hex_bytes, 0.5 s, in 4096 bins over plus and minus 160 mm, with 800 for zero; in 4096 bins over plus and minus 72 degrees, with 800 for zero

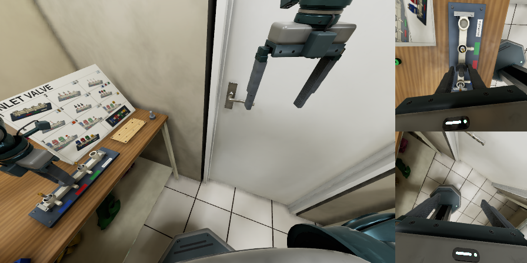R 204 198 299, 0 100 0, 100 0 6, 128. L -477 459 203, 0 100 0, 99 0 -15, 42. Base. Camera 514, 0 72 70, 100 0 0

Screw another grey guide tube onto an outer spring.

80080080080080080000081C80C5987FF8007E4AB7800800800
